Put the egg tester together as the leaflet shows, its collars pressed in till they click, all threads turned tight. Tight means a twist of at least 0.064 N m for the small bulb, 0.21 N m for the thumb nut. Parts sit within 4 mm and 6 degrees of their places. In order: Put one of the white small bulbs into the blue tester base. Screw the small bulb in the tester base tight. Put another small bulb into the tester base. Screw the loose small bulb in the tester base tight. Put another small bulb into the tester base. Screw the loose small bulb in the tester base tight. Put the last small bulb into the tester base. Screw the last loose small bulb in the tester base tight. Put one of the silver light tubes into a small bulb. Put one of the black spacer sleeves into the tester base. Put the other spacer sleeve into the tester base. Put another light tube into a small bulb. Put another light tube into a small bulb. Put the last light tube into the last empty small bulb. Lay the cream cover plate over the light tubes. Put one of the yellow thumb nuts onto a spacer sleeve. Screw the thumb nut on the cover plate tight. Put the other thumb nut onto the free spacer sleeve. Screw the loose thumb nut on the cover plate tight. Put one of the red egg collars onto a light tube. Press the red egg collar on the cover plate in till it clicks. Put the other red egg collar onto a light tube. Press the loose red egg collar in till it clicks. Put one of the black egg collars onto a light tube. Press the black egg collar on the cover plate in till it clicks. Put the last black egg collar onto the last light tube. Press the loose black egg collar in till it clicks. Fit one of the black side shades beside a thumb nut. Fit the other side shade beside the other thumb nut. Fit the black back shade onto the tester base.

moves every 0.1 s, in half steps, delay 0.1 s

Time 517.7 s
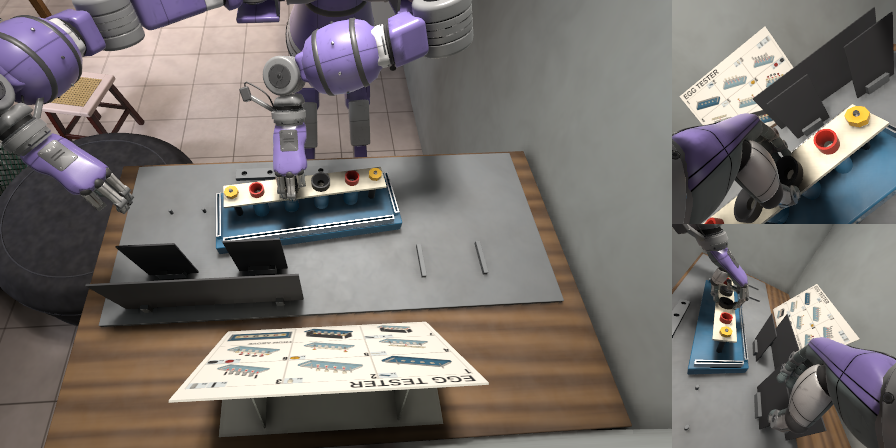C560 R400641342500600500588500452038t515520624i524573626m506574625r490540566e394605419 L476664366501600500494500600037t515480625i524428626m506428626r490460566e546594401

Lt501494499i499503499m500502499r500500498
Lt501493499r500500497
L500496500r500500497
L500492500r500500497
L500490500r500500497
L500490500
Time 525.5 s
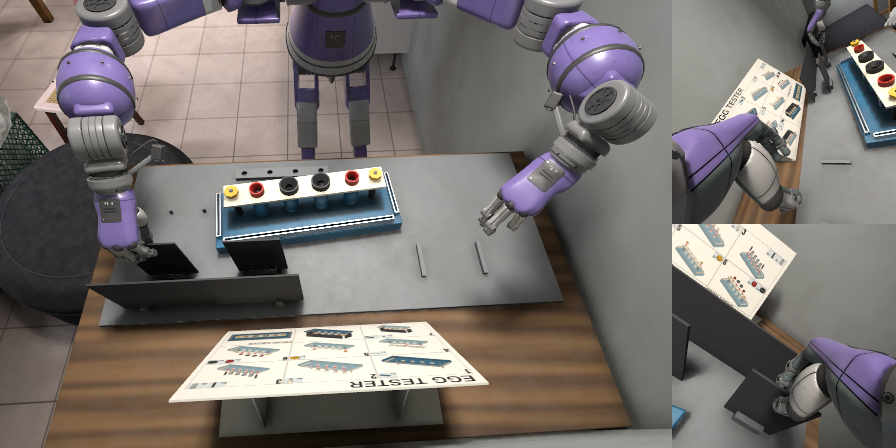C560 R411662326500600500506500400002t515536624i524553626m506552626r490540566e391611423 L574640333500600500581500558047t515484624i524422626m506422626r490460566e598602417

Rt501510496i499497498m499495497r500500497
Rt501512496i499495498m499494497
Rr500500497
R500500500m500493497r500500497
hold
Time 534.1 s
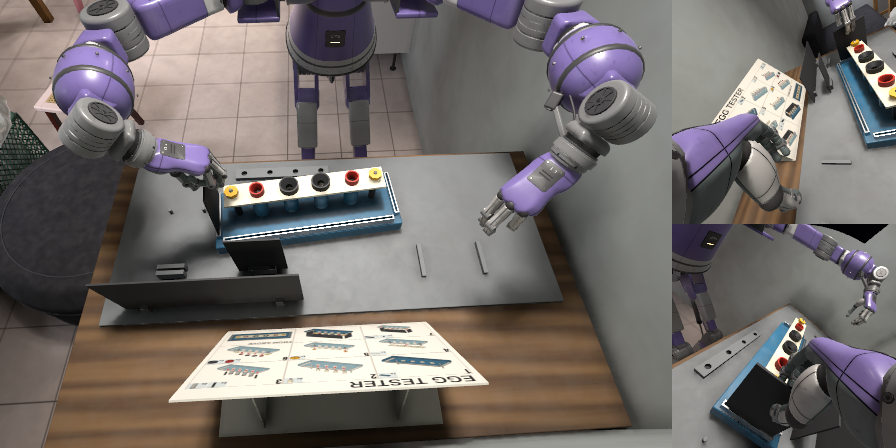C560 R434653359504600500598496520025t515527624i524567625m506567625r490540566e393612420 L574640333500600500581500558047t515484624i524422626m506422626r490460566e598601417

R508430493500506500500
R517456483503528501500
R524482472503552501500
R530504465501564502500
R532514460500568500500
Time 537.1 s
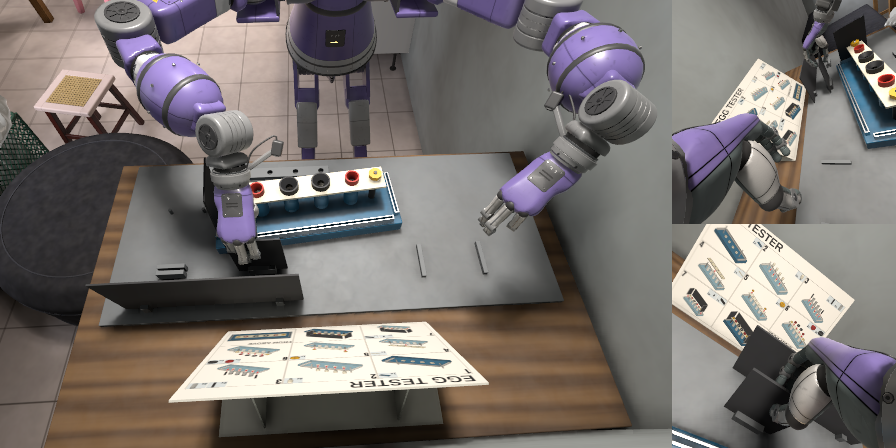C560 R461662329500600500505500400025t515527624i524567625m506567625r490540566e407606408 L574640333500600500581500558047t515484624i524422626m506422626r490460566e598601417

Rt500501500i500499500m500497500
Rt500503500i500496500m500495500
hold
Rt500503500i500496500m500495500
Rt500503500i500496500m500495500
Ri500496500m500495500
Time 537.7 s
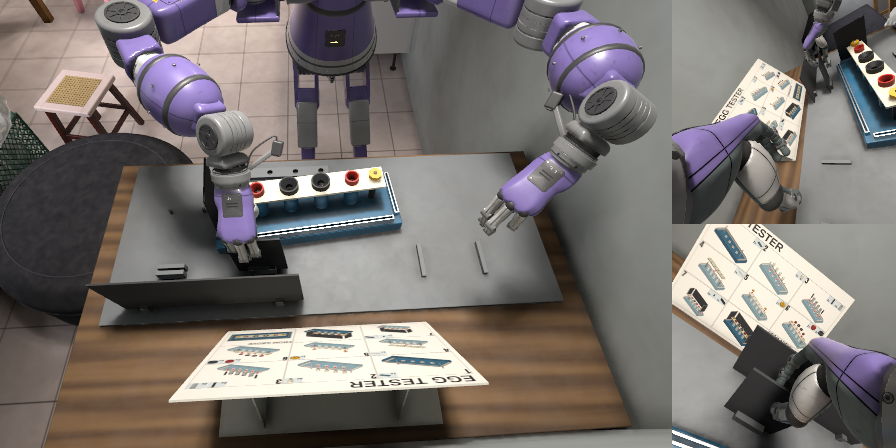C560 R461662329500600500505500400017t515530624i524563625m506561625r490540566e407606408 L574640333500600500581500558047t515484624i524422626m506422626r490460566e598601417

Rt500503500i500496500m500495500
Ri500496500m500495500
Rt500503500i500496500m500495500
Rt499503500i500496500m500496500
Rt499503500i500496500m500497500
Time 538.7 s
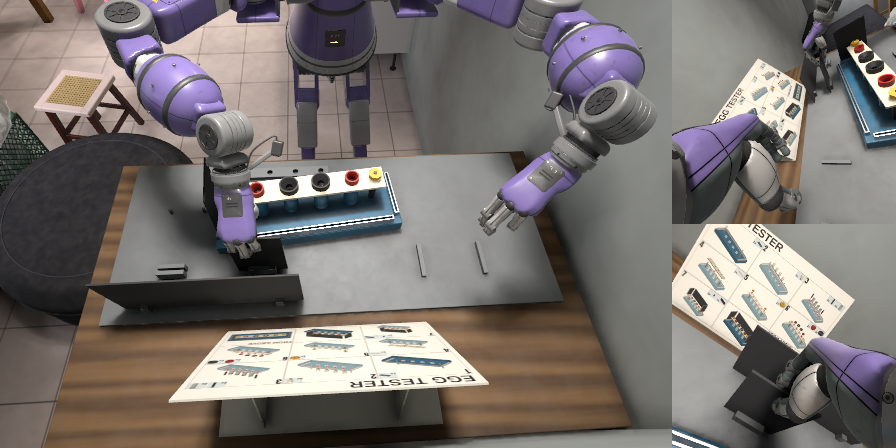C560 R461662329500600500505500400002t515535624i523553625m507551625r490540566e406606408 L574640333500600500581500558047t515484624i524422626m506422626r490460566e598601417

Ri499496499m499493497r500500497
R500500500r500500497
hold
Rr500500497
hold
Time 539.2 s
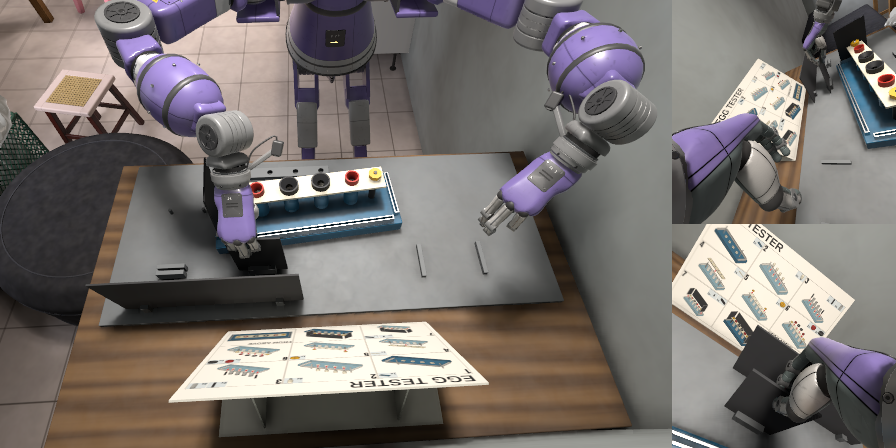C560 R461662329500600500505500400000t515537624i523552625m506551625r490540561e406606408 L574640333500600500581500558047t515484624i524422626m506422626r490460566e598601417

R500498500r500501497
R500490500
R500478500
R500466500r500501499
R500456500
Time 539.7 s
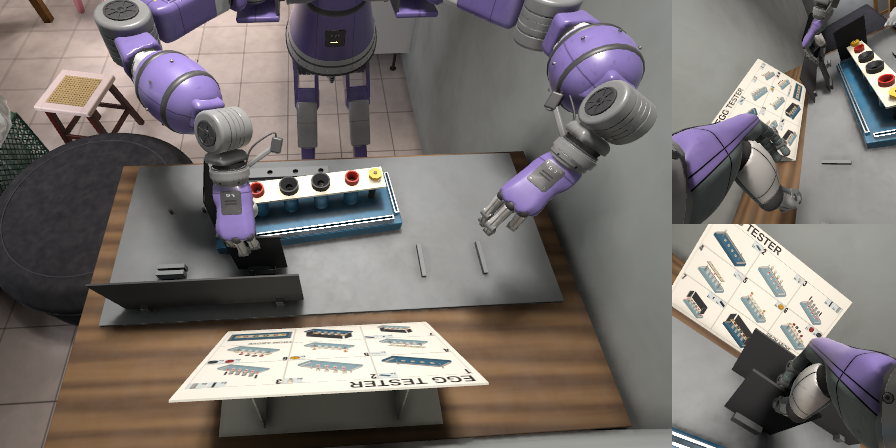C560 R461659329500600500505500400000t515537624i523552625m506551626r490541557e406606408 L574640333500600500581500558047t515484624i524422626m506422626r490460566e598601417

R500446500e498476505
R500440500r500501499e500472504
R500428500e503468501
R503418503500498500500e504464505
R514420510500492500500e506464504
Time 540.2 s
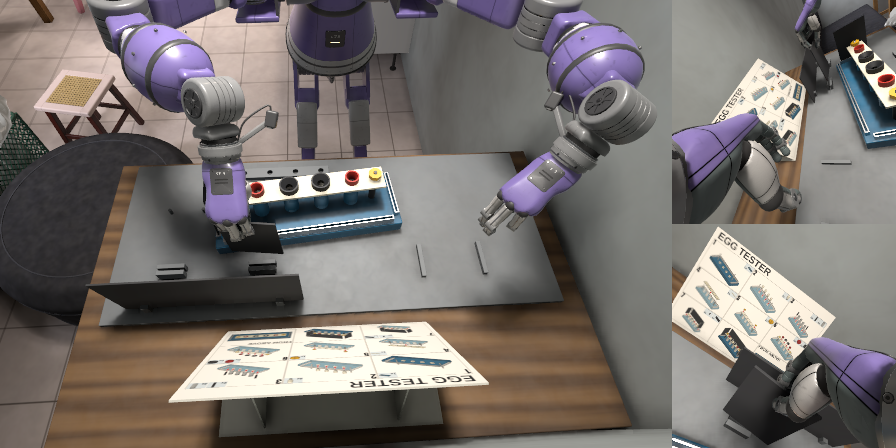C560 R460645329500600500505500400000t516537624i523552625m506550625r490543556e407599408 L574640333500600500581500558047t515484624i524422626m506422626r490460566e598601417

R530434517500486500500
R547454529498472501500
R562466539498458501500
R571482546499452503500
R578486548499450503500e511494494
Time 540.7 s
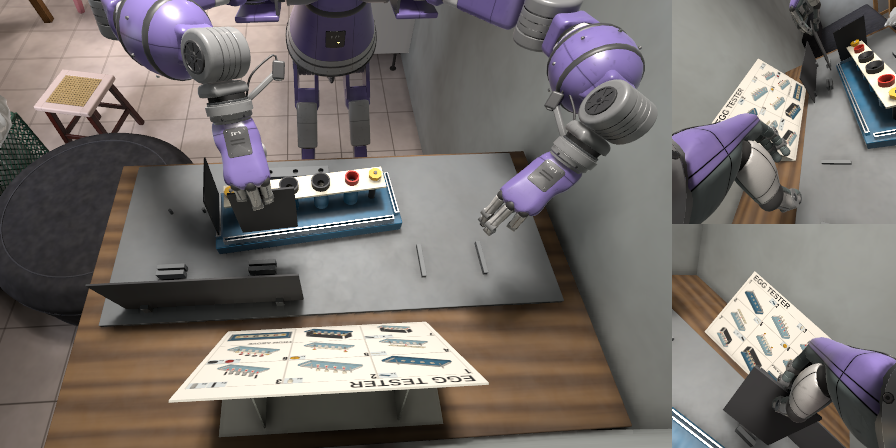C560 R472629336499600499530499404000t516537624i523552625m506550625r490543556e408593409 L574640333500600500581500558047t515484624i524422626m506422626r490460566e598602417

R578488550498450501500e512492493
R578486550498450501500t499511497i499496498m500495497
R576488549500452500500
R578486548500450500500
R578488548498452501500
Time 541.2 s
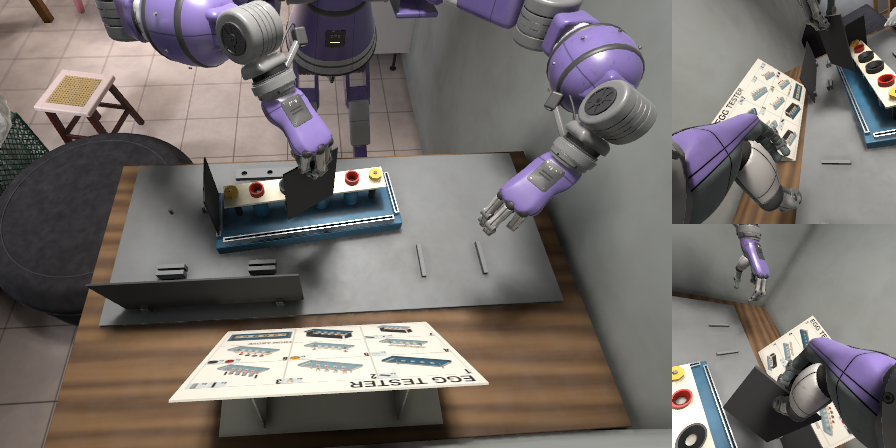C560 R493626350499600496569498428000t515537624i523552625m507551625r490543556e412592406 L574640333500600500581500558047t515484624i524422626m506422626r490460566e598601417

R578486550498450501500
R576488549499452503500e540496481
R578486550499450503500e548492480
R578486550498450501500e554498478
R578486550498450501500e558500478
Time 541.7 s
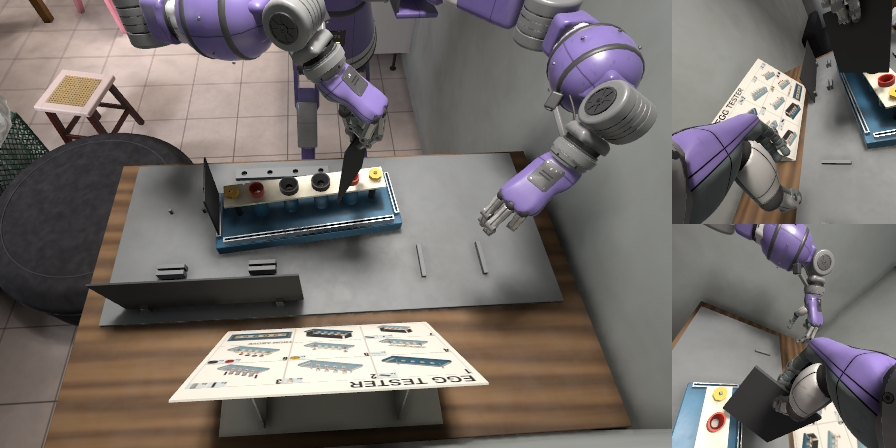C560 R513622363499600494594499466000t515537624i523553625m507551625r490543556e423592401 L574640333501600500581500558047t515484624i524422626m506422626r490460566e598601417

R575488547498452501500
R573490547498452501500
R567502541500456500500
R552520532501462502500
R536544523498476501500
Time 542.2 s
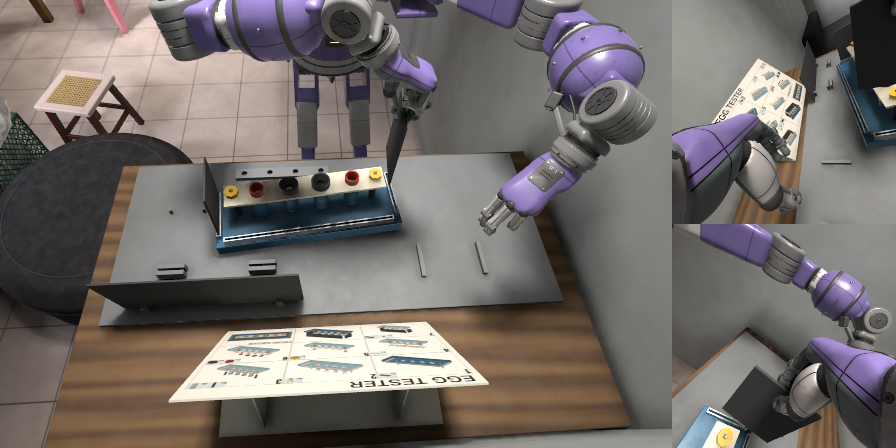C560 R533621375501600493600500509000t515537624i523553625m507551625r490543556e440593395 L574640333500600500581500558047t515484624i524422626m506422626r490460566e598601417

R519564512e506528493
R507572506e496528495
R501568502
R500556500
R500544500
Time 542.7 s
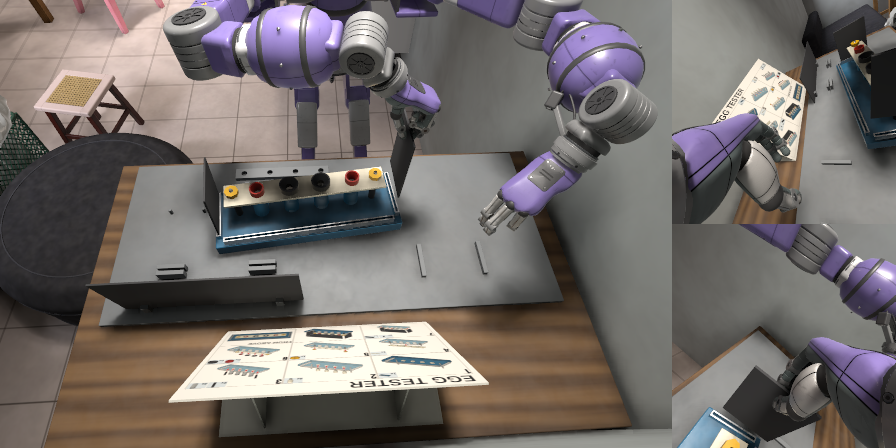C560 R536637377501600492599500516000t515537624i523553625m507551625r490543556e443600394 L574640333500600500581500558047t515484624i524422626m506422626r490460566e598601417

R500520500
hold
hold
hold
R499512498500494500500
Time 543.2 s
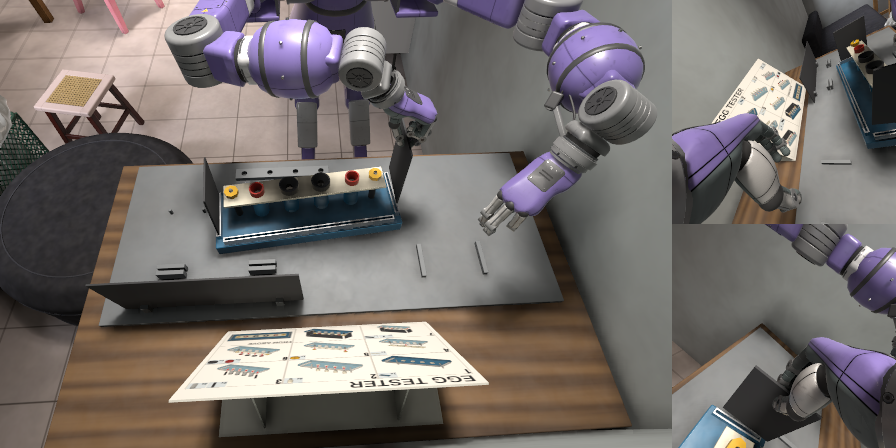C560 R536641377501600492599500516000t515537624i523553625m507551625r490543556e442604393 L574640333500600500581500558047t515484624i524422626m506422626r490460566e598601417

R499526496502488499500
R499530498503488501500
R501524497501490502500
R502514499500494500500
hold
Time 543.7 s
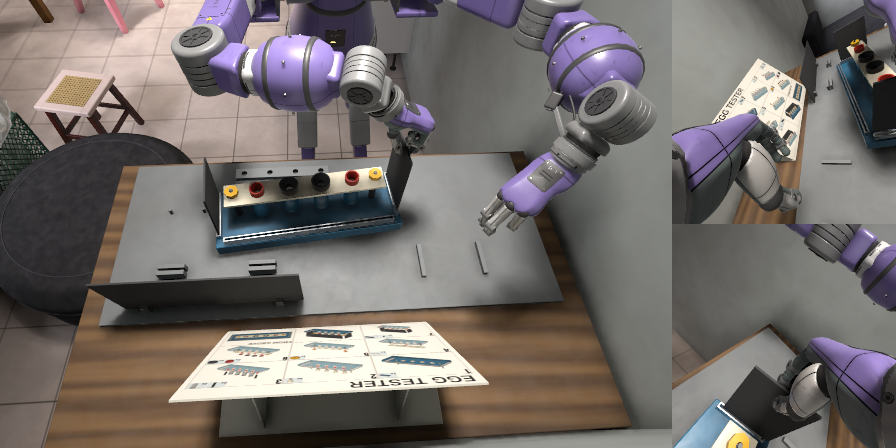C560 R536647376502600493597500524000t515537624i523553625m507551625r490543556e443608393 L574640333500600500581500558047t515484624i524422626m506422626r490460566e598601417

hold
hold
R500502500
R498504501
R498506501
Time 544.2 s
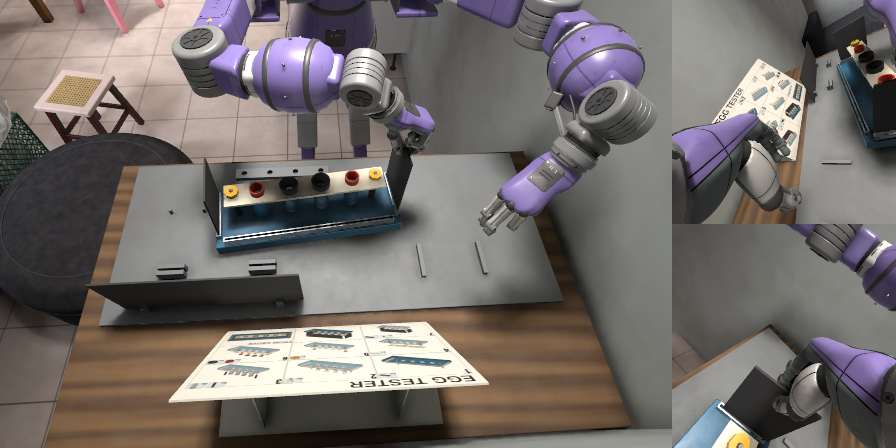C560 R536648377502600493597500524000t515537624i523553625m507551625r490543556e443609393 L574640333500600500581500558047t515484624i524422626m506422626r490460566e598601417

R500506500
R500508500
R500508500
hold
R500502500
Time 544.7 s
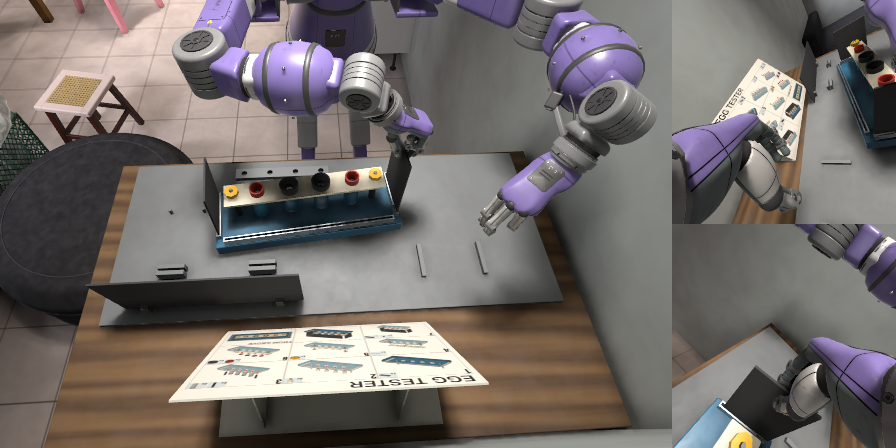C560 R536650377502600493597500524000t515537624i523553625m507551625r490543556e443610393 L574640333500600500581500558047t515484624i524422626m506422626r490460566e598601417

hold
hold
R499500503
R498500505498498501500
R498500507
R498500507500500500500e492492501
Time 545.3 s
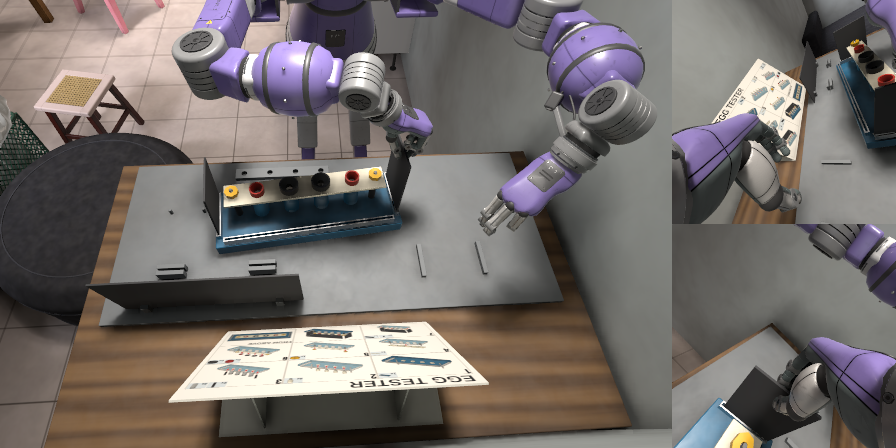C560 R536650377502600492597500525000t515537624i523553625m507551625r490543556e443610393 L574640333500600500581500558047t515484624i524422626m506422626r490460566e598601417

R498500505
R497502503501500497500
R498502501
R497508497501500497500
R498508494504500499500
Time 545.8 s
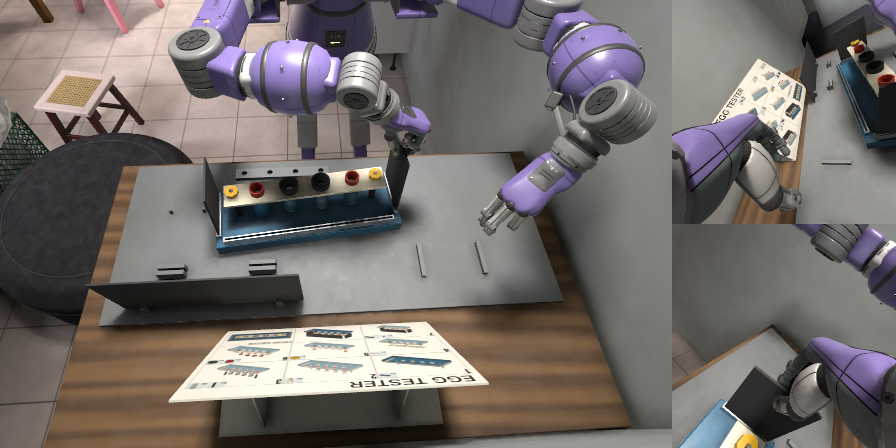C560 R536650378503600493597499525000t515537624i523553625m507551625r490543556e441610393 L574640333500600500581500558047t515484624i524422626m506422626r490460566e598601417

R497510493506500498500
R498510490506500498500
R498510488507500497500
R500508489508500499500
R500508489507500502500
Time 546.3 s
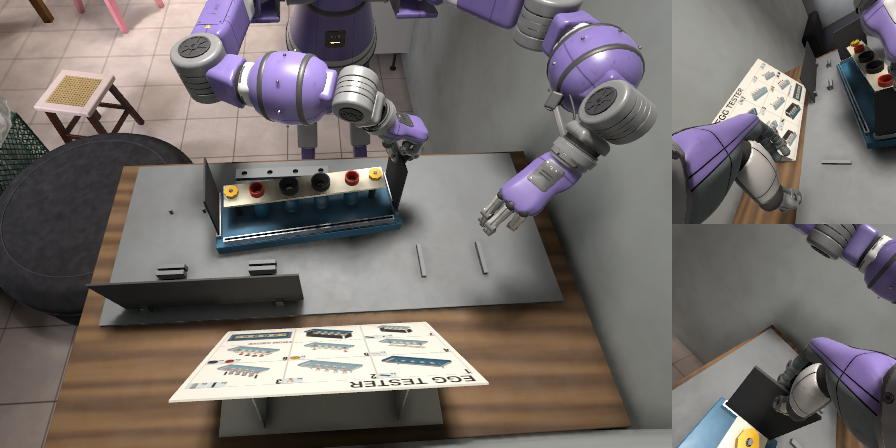C560 R535653376505600498597496525000t515537624i523553625m507551625r490543556e441613393 L574640333500600500581500558047t515484624i524422626m506422626r490460566e598601417

hold
R501504497
hold
R499504498
Rt499507497i500496498m499496498
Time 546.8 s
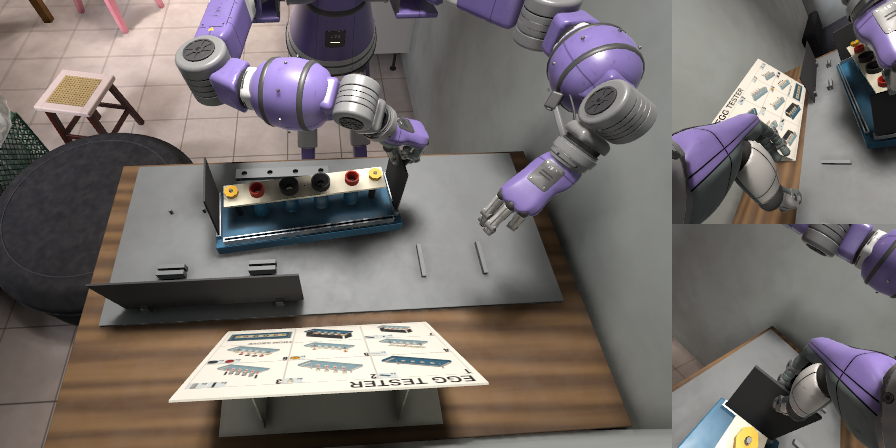C560 R535653375505600501597495525000t515537624i523552625m507551625r490543556e443614393 L574640333500600500581500558047t515484624i524422626m506422626r490460566e598601417

Rt500503499i500499499m500499499
Rt500499500i500501500m500501500
Rt500499500i499501500m500501500
Rt500498500i500502500m500502500
Rt500498500i500503500m500502500
Rt500494500i500506500m500507500r500499502
Rt500491500i500511501m500514500r500499505
